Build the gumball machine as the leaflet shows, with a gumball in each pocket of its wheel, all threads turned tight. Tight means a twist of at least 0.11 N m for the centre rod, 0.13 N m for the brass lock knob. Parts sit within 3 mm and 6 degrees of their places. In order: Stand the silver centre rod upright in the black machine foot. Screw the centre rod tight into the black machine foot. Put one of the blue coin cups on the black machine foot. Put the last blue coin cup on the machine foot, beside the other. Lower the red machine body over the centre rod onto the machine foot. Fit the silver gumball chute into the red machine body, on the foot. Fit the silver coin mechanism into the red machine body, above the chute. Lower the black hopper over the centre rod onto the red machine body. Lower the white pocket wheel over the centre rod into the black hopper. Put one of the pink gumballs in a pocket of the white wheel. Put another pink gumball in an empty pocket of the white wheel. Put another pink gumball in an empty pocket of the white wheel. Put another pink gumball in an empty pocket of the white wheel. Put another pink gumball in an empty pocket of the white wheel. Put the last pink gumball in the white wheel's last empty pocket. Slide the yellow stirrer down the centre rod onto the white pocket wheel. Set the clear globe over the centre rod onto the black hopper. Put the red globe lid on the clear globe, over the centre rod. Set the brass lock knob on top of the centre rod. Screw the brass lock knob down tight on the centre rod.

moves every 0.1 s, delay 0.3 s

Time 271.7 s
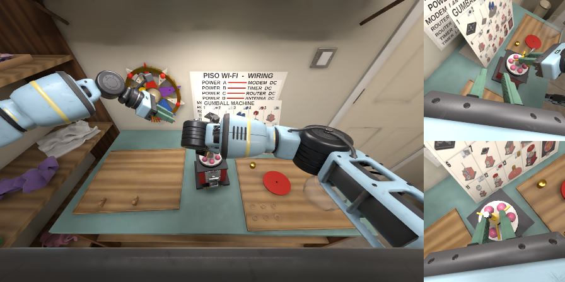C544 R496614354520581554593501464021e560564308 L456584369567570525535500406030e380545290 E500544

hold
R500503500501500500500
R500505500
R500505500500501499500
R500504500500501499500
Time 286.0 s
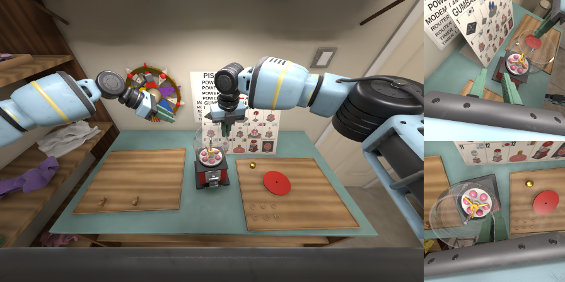C544 R510599356501600502598499517005e572538308 L456584369567570525535500406030e380546290 E500544

hold
hold
R499500499
R498502498500500499500
R498504498
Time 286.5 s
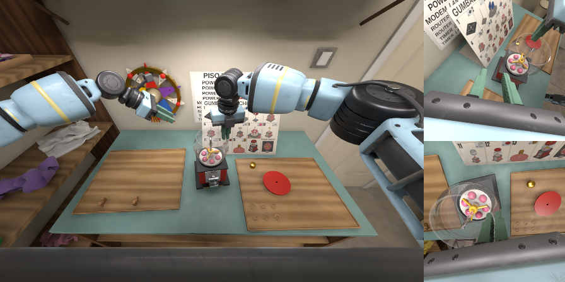C544 R510600356501600502598499517005e572538309 L456584369567570525535500406030e380546290 E500544

R499504500
R500503500
R500503500
R500505500
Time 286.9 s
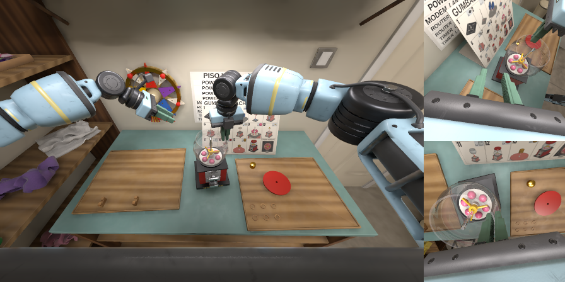C544 R510601355502600502598498517005e571539309 L456584369567570525535500406030e380546290 E500544

R500506500
R500505500
R500504500
hold
